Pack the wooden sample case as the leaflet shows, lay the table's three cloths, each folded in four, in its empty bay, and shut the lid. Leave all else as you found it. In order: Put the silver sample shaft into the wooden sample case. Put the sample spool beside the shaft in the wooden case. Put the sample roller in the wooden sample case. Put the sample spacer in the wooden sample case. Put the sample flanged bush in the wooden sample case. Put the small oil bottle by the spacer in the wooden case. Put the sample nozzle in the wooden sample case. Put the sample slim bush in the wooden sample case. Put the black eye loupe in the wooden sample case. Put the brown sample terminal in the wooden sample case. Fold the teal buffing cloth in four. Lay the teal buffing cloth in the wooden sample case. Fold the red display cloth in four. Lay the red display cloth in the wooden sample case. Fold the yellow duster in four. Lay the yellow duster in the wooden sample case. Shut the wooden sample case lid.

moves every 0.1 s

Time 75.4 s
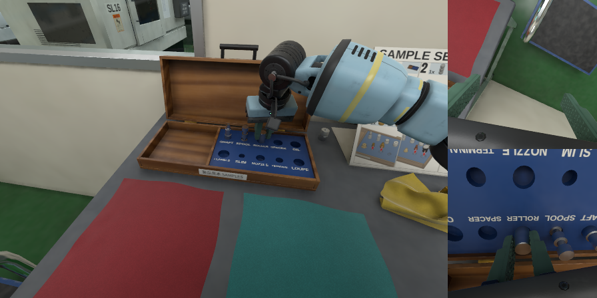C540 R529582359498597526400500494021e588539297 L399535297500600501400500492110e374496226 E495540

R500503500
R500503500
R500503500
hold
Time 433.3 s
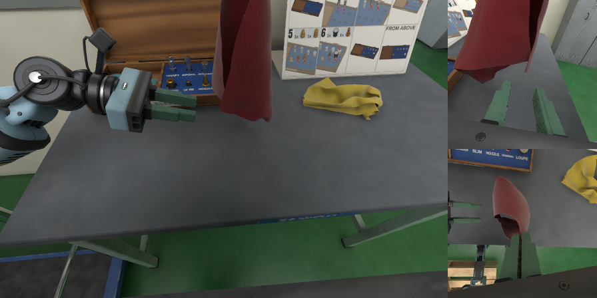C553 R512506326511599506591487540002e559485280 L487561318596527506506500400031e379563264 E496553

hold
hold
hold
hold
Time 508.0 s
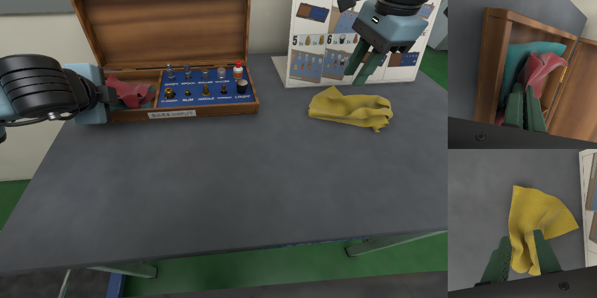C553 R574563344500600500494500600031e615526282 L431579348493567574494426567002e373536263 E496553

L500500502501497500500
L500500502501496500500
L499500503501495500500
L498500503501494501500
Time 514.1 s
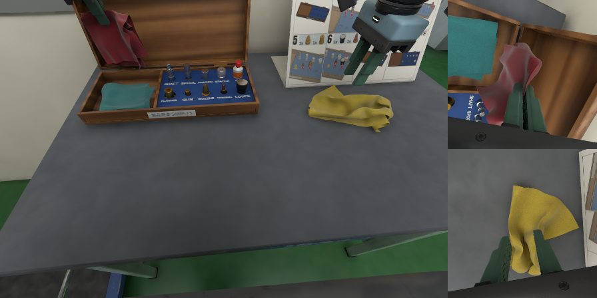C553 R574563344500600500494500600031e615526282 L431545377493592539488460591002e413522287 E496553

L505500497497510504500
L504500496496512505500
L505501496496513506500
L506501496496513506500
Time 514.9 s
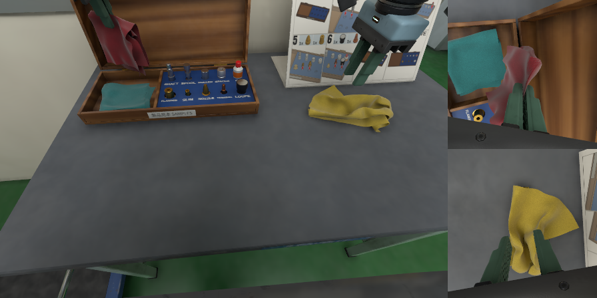C553 R574563344500600500494500600031e615526282 L435546374492594532527471592002e417521288 E496553

L506500496496514506500
L505500496496514505500
L505500496496513505500
L505501496496513505500
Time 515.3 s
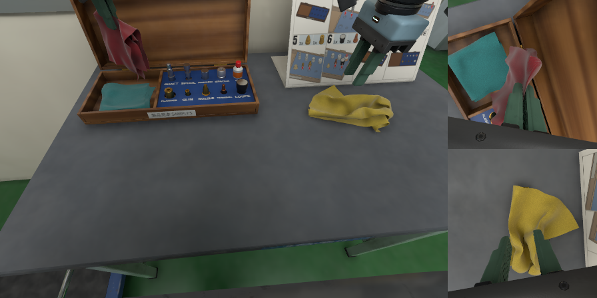C553 R574563344500600500494500600031e615526282 L437546373490595528547480586002e419520289 E496553

L506501496496514506500
L505500497496514506500
L505500497496513506500
L505500496496513505500
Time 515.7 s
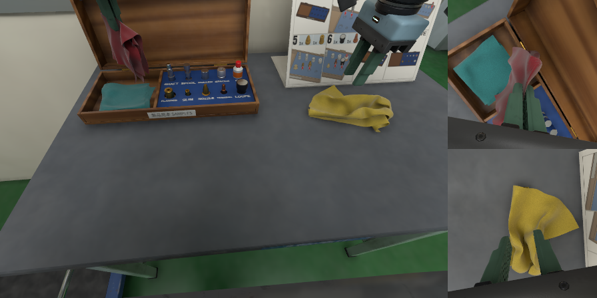C553 R574563344500600500494500600031e615526282 L439546371487596525565490575002e422519289 E496553

L505501496496514505500
L505501496496514506500
L505501496496513506500
L505500496496513505500
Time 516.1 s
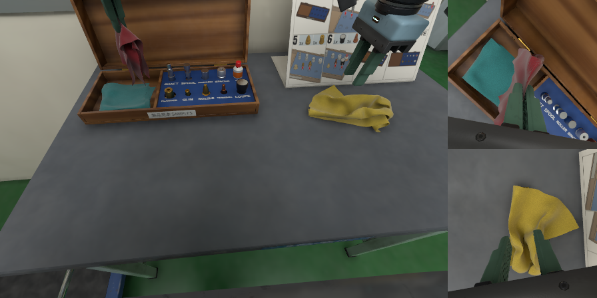C553 R574563344500600500494500600031e615526282 L442546370484596522578498562002e424519289 E496553

L504500497496514505500
L505500497496514506500
L505501496496513506500
L505501496496513505500
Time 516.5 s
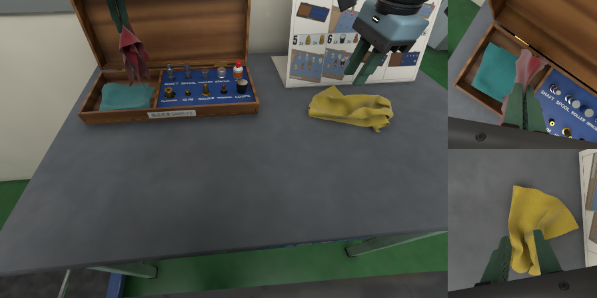C553 R574563344500600500494500600031e615526282 L444546368480596520590510543002e426518290 E496553

L504500497496513505500
L505500497496514506500
L505500497497514506500
L505500497497513505500
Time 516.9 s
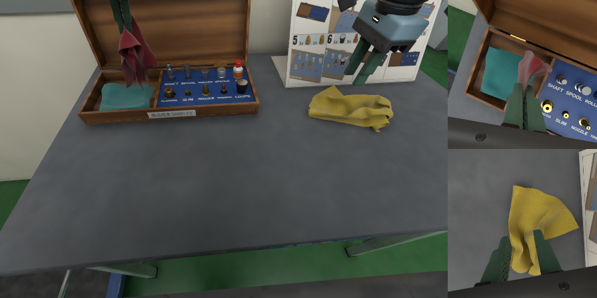C553 R574563344500600500494500600031e615526282 L446547366476595519595520523002e428518290 E496553

L503500497497510504500
L504500497497508503500
L503500498498507503500
L502500499499505502500
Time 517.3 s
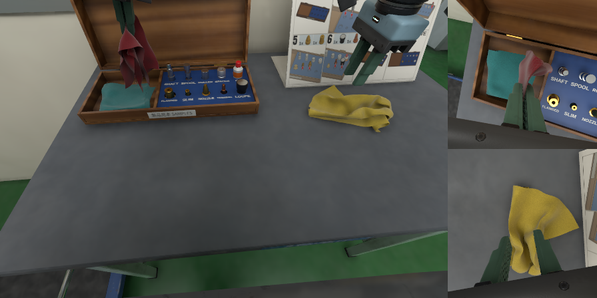C553 R574563344500600500494500600031e615526282 L447547365473595519596525509002e428517290 E496553

hold
hold
hold
hold
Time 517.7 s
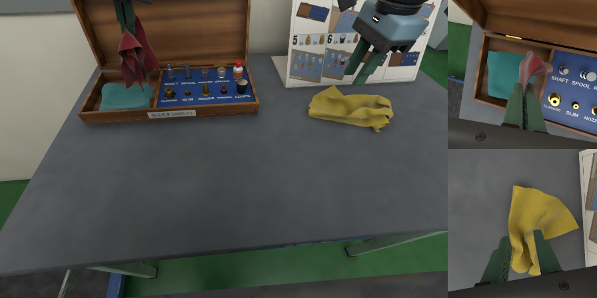C553 R574563344500600500494500600031e615526282 L447547365473594519596526508002e428517290 E496553

hold
hold
hold
hold
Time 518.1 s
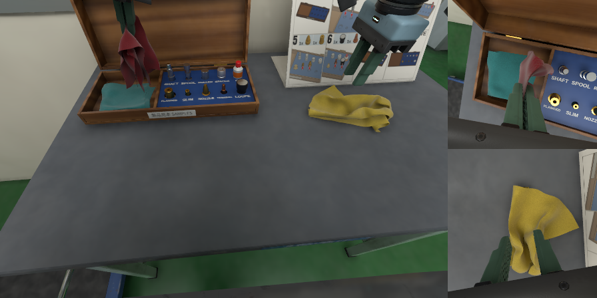C553 R574563344500600500494500600031e615526282 L447547365473594519596526508002e428517290 E496553

L500501500500499500500
L501502500500497500500
L502504500500495499500
L503505501501493499500
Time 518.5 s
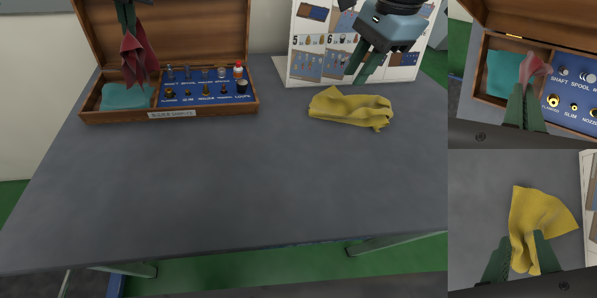C553 R574563344500600500494500600031e615526282 L448548365473595518596525512002e429518290 E496553

L503506501502491499500
L504507500502489499500
L504508500502488498500
L504510500501489497500
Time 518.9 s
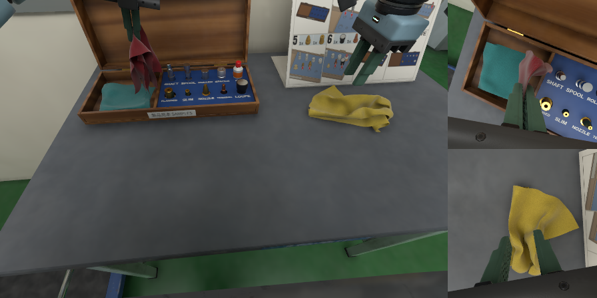C553 R574563344500600500494500600031e615526282 L449550366472595516593523527002e431519291 E496553

L502516500501492495500
L500522500500496493500
L495522500500500491500
L493517500500503489500
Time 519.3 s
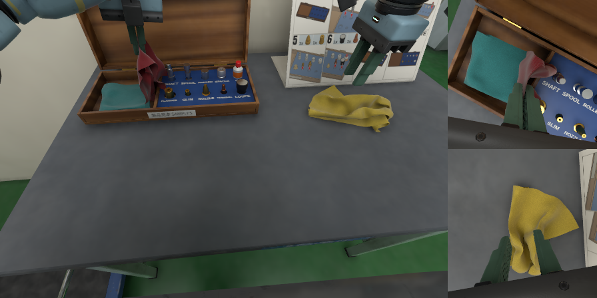C553 R574563344500600500494500600031e615526282 L449559366480597515593514534002e426524291 E496553

L491511499500504488500
L490508499501505488500
L490507498501505487500
L490507498501505487500
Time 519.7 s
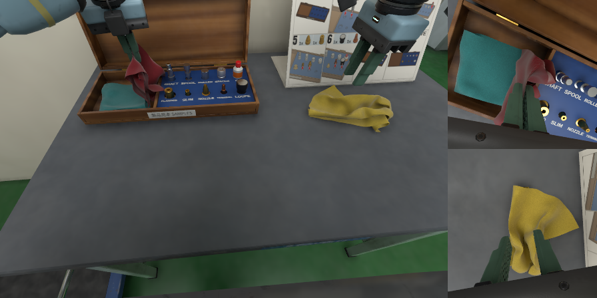C553 R574563344500600500494500600031e615526282 L445563365499599517596496527002e414529289 E496553

L489507499501505488500
L489507499501505488500
L489507498501505488500
L488507498502504488500
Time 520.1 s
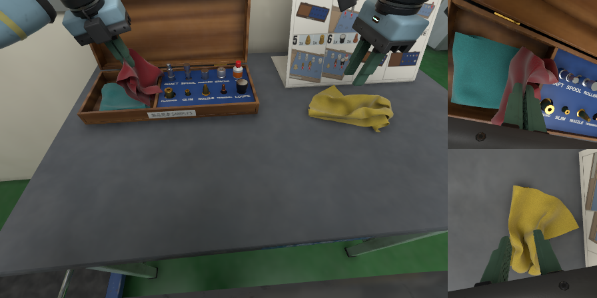C553 R574563344500600500494500600031e615526282 L440566365518597517596479520002e404534286 E496553

L487507498502504488500
L487507498502504488500
L488506499502504488500
L487507499502504487500
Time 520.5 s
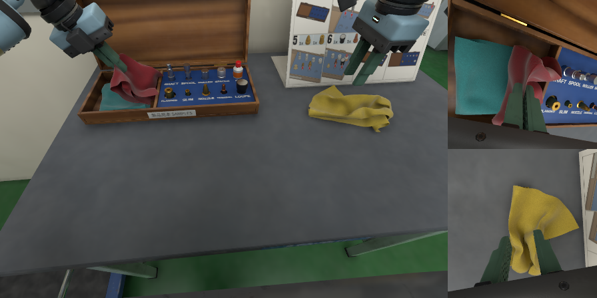C553 R574563344500600500494500600031e615526282 L436568364533592519592464514002e396540282 E496553

L486507498502503487500
L485508498502502488500
L485508498502502488500
L485508499502502487500
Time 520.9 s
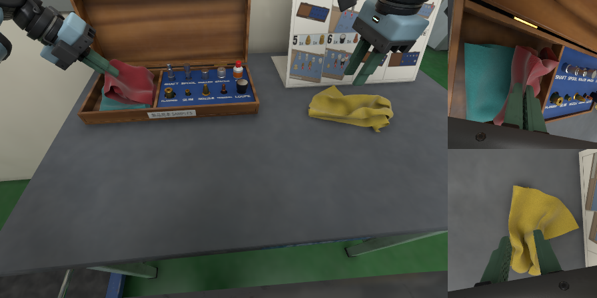C553 R574563344500600500494500600031e615526282 L429572363553583519583445509002e390546279 E496553

L484509499502501487500
L484509499502500488500
L485509499502500490500
L487508499502499492500
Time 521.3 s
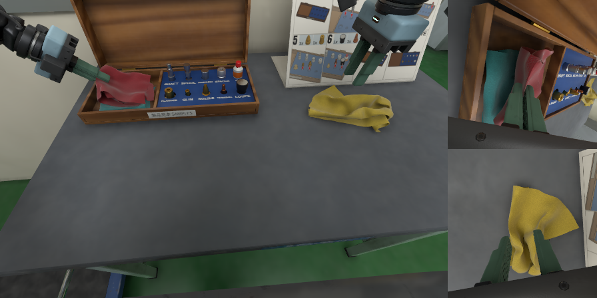C553 R574563344500600500494500600031e615526282 L422575363566572521572431506002e387551276 E496553

L490506499502499494500
L493504499501499496500
L497502500
L499501500
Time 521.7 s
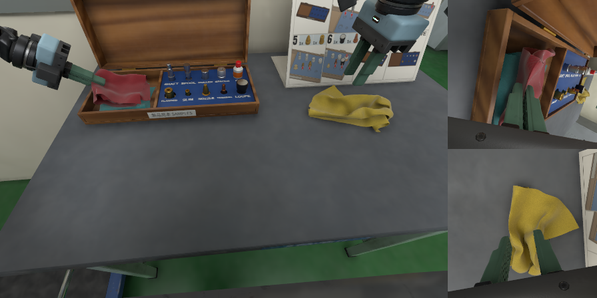C553 R574563344500600500494500600031e615526282 L419577362570567523568427506002e386554274 E496553

hold
hold
L500500500500501500516
hold
L501500500500500500500
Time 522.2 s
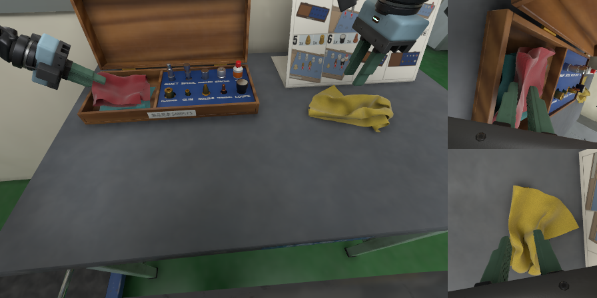C553 R574563344500600500494500600031e615526282 L419577362571567523568427505019e386553274 E496553

hold
hold
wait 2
L497496499
L493492498
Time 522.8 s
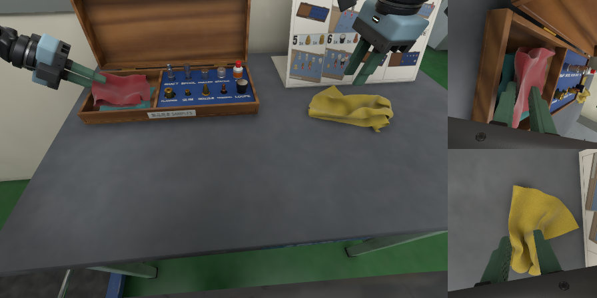C553 R574563344500600500494500600031e615526282 L419577362570567523568427505018e386553274 E496553

L488485496
L484481495
L482479495
L483480495
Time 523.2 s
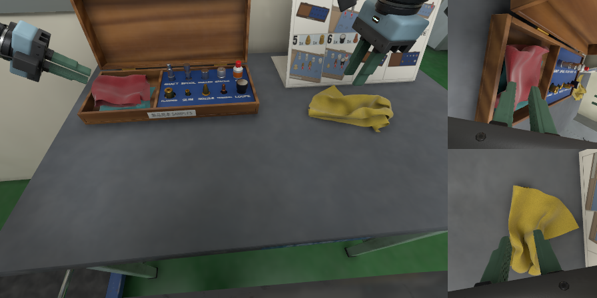C553 R574563344500600500494500600031e615526282 L413571361570567523568427505018e384549273 E496553

L487484496
L492489497
L496494498
hold
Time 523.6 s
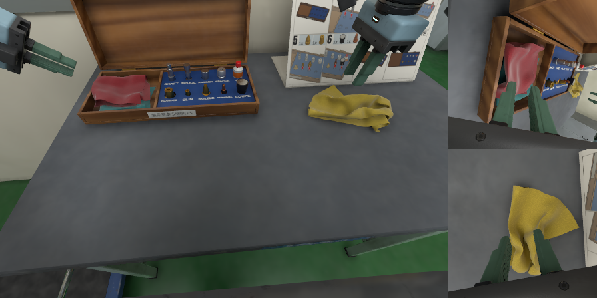C553 R574563344500600500494500600031e615526282 L408564359570567523568427505018e383546273 E496553

hold
hold
R501501502500502500500
R502503505500503500500
R503506509500505500500
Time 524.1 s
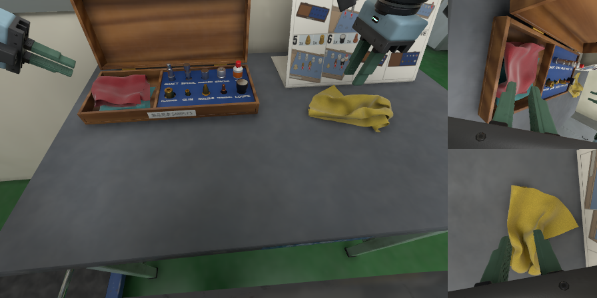C553 R574563345500600500496500600031e615526283 L408564359570567523568427505018e383546273 E496553

R504507512500508500500
R505509515500511500500
R506511518500512500500
R507512520500513500500
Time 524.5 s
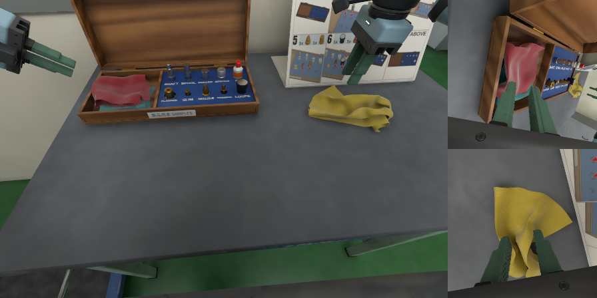C553 R576567350500600500509500600031e612528285 L408564359570567523568427505018e383546273 E496553

R507512520500514500500
R507513520500514499500
R507513521501514499500
R507514520501514500500
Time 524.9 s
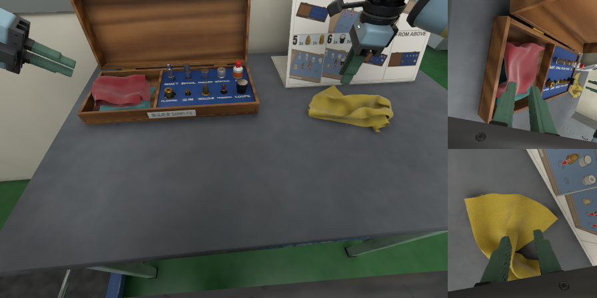C553 R580573360500600500532500595031e606530290 L408564359570567523568427505018e383546273 E496553

R506517517500512500500
R505523513500507500500
R503529509
R502528505
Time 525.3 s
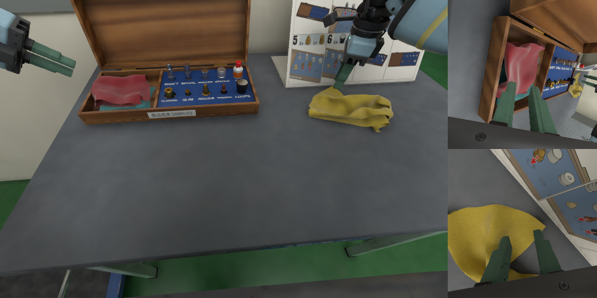C553 R582580366500600499542501591031e601534293 L408564359570567523568427505018e383546273 E496553

R502524503
R501517502
R501512501
R500505501
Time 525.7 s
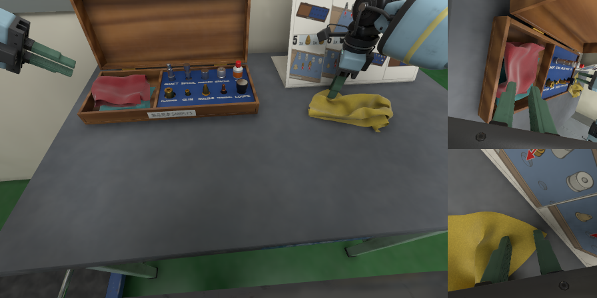C553 R582589367500600500542500591031e601538293 L408564359570567523568427505018e383546273 E496553

R500505500
hold
hold
R500505500500500500490
R500505500500500500490
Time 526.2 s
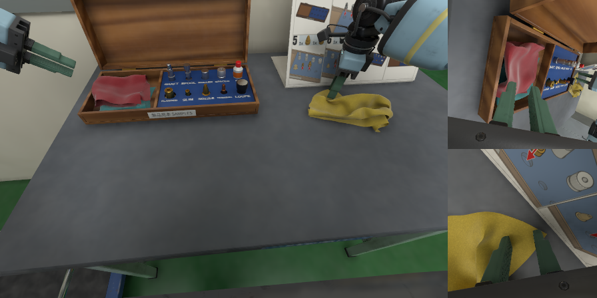C553 R582589368500600501542499591023e601538293 L408564359570567523568427505018e383546273 E496553

R500505500499500500490
R501505500499500499495
hold
R501505499500500500497
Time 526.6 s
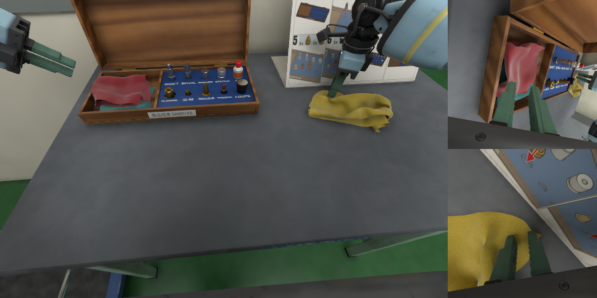C553 R582589368500600501542499591014e601538293 L408564359570567523568427505018e383546273 E496553

hold
hold
R501505500499500499493
R501505500499500499493
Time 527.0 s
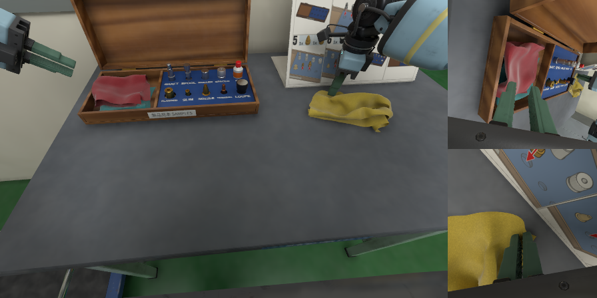C553 R582589368500600501542499591004e601538293 L408564359570567523568427505018e383546273 E496553

R500505500499500500495
hold
hold
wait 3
R501502499
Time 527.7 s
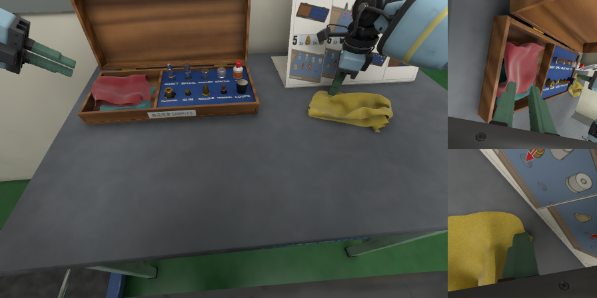C553 R582589368500600500542500591000e601538293 L408564359570567523568427505018e383546273 E496553

R501499499499500499521
R501494500
R501489501500500500538
R501489501 L500500500
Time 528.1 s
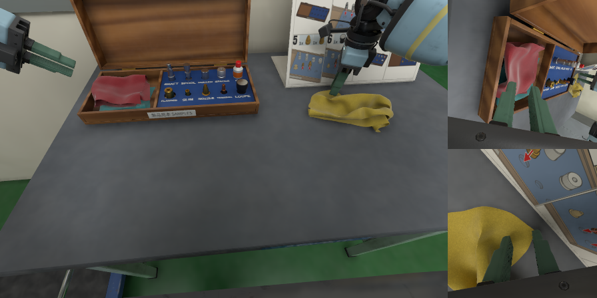C553 R583586368500600500542500591035e600537293 L408564359570567523568427505018e383546273 E496553

R501493502
R500497501
hold
hold
hold
